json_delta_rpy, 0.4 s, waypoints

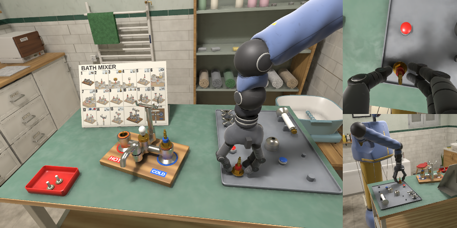R 574 -213 40, 0 -1 -100, -41 -91 1, 36, tips 0 -30 177, 15 29 178, -15 28 178. Base. Camera 227 148 552, 78 -31 -54, -40 -92 -6

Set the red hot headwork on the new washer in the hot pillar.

{"arm": {"position": {"x": -0.5, "y": -0.3, "z": -4.4}, "rotation": {"roll": 0.1, "pitch": -0.2, "yaw": 0.0}, "thumb": {"thumb_x": 0.0, "thumb_y": 0.0, "thumb_z": 0.1}, "index": {"index_x": 0.0, "index_y": 0.1, "index_z": -0.1}, "middle": {"middle_x": 0.0, "middle_y": 0.1, "middle_z": -0.1}}}
